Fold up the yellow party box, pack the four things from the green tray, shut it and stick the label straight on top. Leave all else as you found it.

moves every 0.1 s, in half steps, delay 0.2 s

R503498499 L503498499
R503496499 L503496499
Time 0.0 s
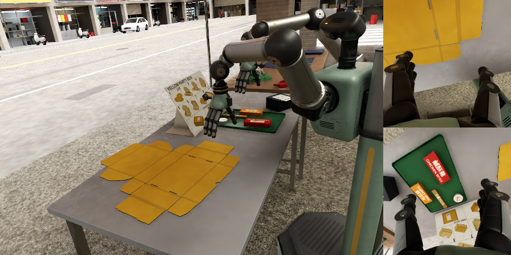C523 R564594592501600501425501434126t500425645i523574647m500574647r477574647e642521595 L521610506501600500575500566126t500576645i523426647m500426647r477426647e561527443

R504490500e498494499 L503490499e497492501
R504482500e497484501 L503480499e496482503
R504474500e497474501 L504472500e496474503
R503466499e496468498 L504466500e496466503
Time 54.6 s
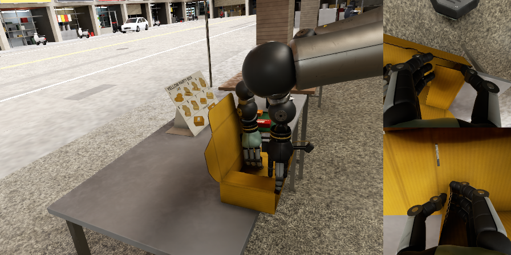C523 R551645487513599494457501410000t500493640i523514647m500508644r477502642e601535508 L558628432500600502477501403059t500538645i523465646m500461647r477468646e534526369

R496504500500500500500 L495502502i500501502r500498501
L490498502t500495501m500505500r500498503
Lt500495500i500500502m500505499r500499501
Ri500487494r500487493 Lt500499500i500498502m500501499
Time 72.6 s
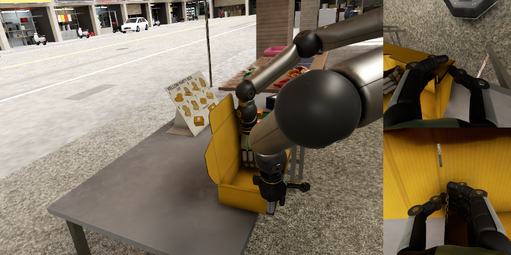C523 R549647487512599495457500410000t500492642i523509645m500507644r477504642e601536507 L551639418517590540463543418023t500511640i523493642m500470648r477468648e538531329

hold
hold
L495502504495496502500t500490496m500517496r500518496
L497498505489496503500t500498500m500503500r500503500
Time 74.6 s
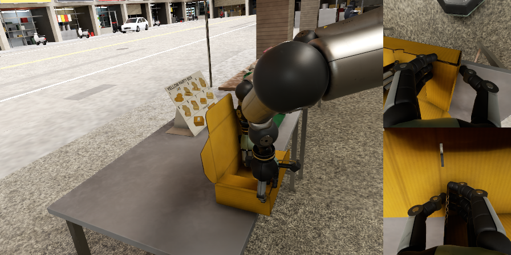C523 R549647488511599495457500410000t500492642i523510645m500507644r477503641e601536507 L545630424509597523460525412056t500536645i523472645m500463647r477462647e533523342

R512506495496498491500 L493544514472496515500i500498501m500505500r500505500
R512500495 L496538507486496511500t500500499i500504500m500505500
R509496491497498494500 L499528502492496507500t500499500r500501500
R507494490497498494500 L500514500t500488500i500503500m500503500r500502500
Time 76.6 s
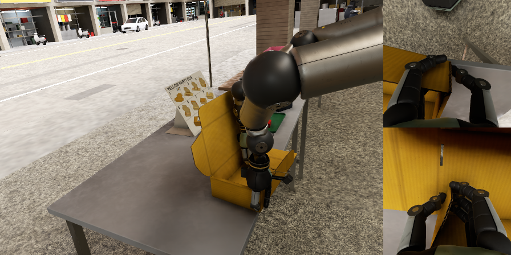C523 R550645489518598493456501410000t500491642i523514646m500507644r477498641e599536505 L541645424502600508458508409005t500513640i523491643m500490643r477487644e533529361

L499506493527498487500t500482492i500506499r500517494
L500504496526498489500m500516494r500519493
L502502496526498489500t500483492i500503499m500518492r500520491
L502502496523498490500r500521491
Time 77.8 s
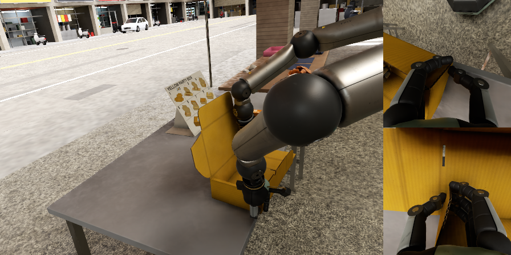C523 R550645488518598493457501410000t500491642i523513646m500507644r477500642e599536505 L540645422517590539463543418003t500509639i523502640m500489645r477486646e536533334

R515502492t500512494m500495498 L528502490504500500500t500497501r500514494
R515502492t500510496i500490496m500496499 L531502489t500498501i500496502r500513494
R513502493t500509496i500491497m500497499 L531504489t500499502i500497502m500508497r500512495
R514502494t500508497i500493497 L529504488t500499501r500510495
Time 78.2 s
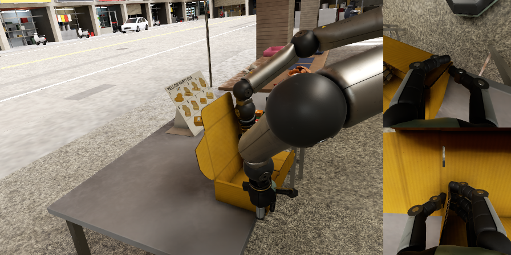C523 R552645487518598493457501410000t500491642i523512646m500507645r477504644e600535506 L545645420518590540463544418004t500511640i523497642m500489645r477487646e537532332

R513502496 L527504487t500499501i500498501m500509496r500509496
Ri500494498m500496499r500498499 L519502490
Rr500496499 L512502495t500499501r500508497
Rt500507497i500496499r500495498 Li500499500m500508497
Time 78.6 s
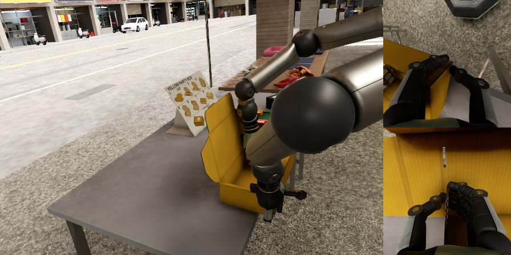C523 R553645486518598493457501410000t500491642i523510646m500508645r477506644e601535508 L550645418517590541463544418005t500512642i523494644m500489645r477488645e538533329

hold
Rt500506498i500497499m500497499r500496498 Lt500499500i500499500m500506497r500506497
R507502499502500505500t500502500i500499500m500499500r500499500
R507500499505500512500t500499500i500501500m500501500r500501500 Lt500500501i500499501
R507498499508502515500 Lm500506498r500505498
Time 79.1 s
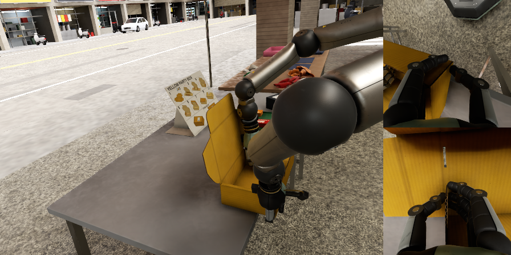C523 R553645486517598493457501410000t500491643i523510646m500508645r477506644e601535508 L550645417518590541464544418006t500513642i523493644m500490645r477489645e538533329

R505498498507502517500i500501500m500501500r500501500 Li500499500m500507497
R505496498507502517500t500499500i500502500m500501500r500501500 Lt500501501i500498500m500505498r500503499
R505488498506502514500t500497500i500504500m500503500r500503500 Lm500504498r500502499
R504458500504500509500t500491500i500507500m500508500r500509500 Lt500501501i500498501
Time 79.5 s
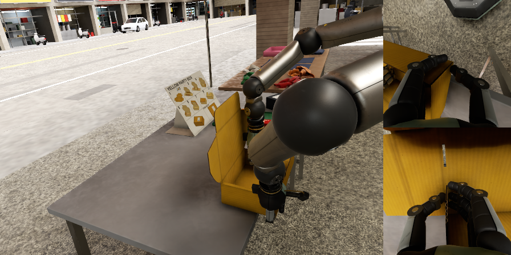C523 R554645486506600498456501410002t500490643i523511646m500509645r477508645e606534514 L551645417518590541463544418007t500514643i523492645m500490645r477489645e538533329

R503426504t500488501i500509500m500510501r500511501
R503404504m500509501r500510501e507440522 Lt500499500i500501500m500505498r500503499
R498400495497500501500t500496502i500502501m500503501r500504502
R482428466496496503500t500498501i500501501m500502501r500502501
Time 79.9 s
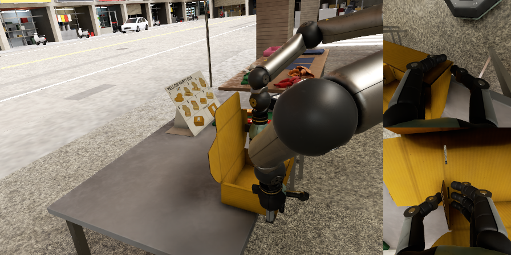C523 R554634487500600501456500410017t500482643i523518646m500517646r477516645e609530520 L551645417517589541463545418008t500516644i523490645m500490645r477489645e538533328

R464460434495492504500t500500501
R456488416495490506500
R453498413494490508500
R455500413494490508500
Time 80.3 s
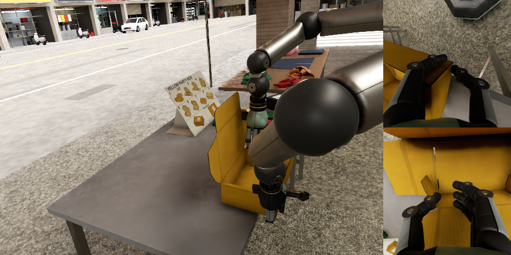C523 R549621477497600498460497408023t500478645i523520647m500520647r477519646e607521519 L551645417517590541463545418008t500516644i523491645m500490645r477489645e538534328

R454498415494492508500e461506441
R454500415495492509500e462504438
R454502415495490509500e464508434
R453502417494490508500
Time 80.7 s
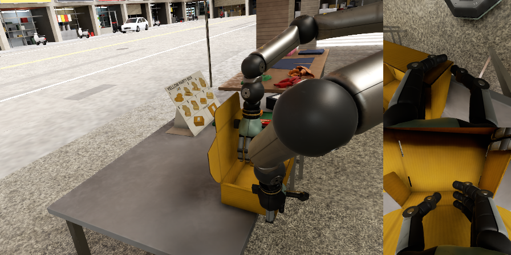C523 R538621458492599493466491406023t500479645i523520647m500520647r477519646e598523508 L550645417517589541463545418008t500516644i523491645m500490645r477489645e538534328

R456502421494492508500
R466510435496494507500
R479514453
R492510476499500502500
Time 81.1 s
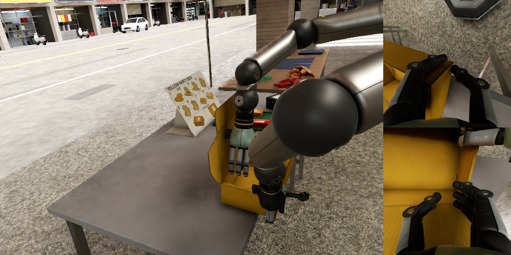C523 R527622441487599489474486405023t500479645i523520647m500520647r477519646e591525494 L550645417517589541463545418008t500516644i523491645m500490645r477489645e538533328

R499502493
hold
Lt500497499r500502500
hold
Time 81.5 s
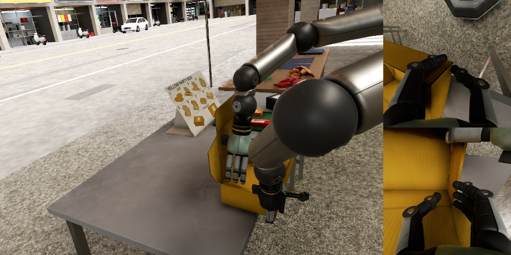C523 R525624436487598488474485405023t500479645i523520647m500520647r477519646e589527487 L550645417517589541463545418008t500516644i523491645m500490645r477489645e538533328

hold
R504498502 L503500499
R505498503 L504500497
hold
hold
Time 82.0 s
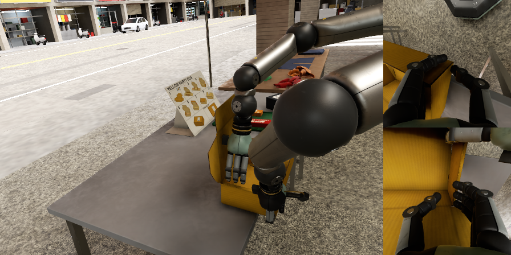C523 R525624436486598488474485405023t500479645i523520647m500520647r477519646e589527487 L550645417517589541463545418007t500515644i523491645m500490645r477489646e538533328

R504498502
hold
R504506497
R501520489500498500500
R502528488
R504528493
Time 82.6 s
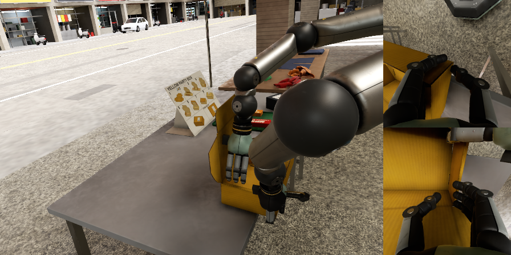C523 R525625436486598488474485405023t500479645i523520647m500520647r477519646e589528487 L551645417517589541463545418007t500515644i523491645m500490645r477489646e538533328

R507532499
R507538499i500503501m500504501 Lt500496499i500501500m500507498r500503499
R508540502i500505501m500506502 Lt500495499i500502500
R510540503i500506502m500508503r500499502
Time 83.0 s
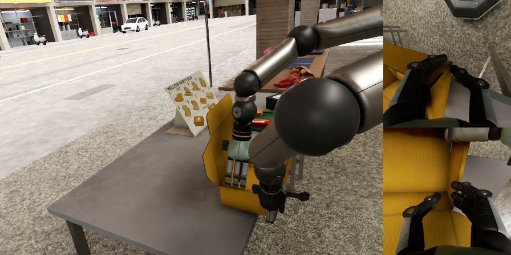C523 R524628434485598487475484404019t500479645i523516645m500516645r477520646e589530485 L550645417517589541463545418007t500515643i523491645m500490645r477489646e538533328

Ri500507502m500509503 Lr500503499
R511536506i500507503m500509503r500497503 Lm500507497
Ri500507503m500509503
Rm500508503r500494503 Lr500503499
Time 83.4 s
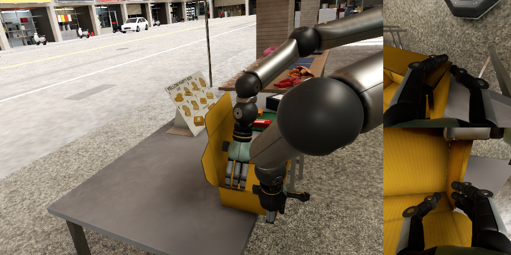C523 R524629434484598485476482405020t500479645i523517645m500516645r477523645e589531486 L550645416517590541463545418006t500514643i523493645m500490646r477489646e538533328

Rr500491502
Rr500488502
R516528513i500498499r500484500
R517518515i500496499m500498499r500480499
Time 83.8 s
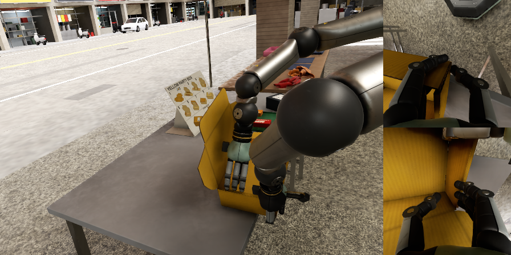C523 R523629433483597485476481405027t500479645i523523648m500523648r477530647e590532486 L550645416517589541463545418005t500514644i523493645m500491645r477490645e538533328

R518508514m500495498r500475497 Lt500494498i500501500
R516500513r500474495
R512494511i500499499r500477495
R508486502r500484495
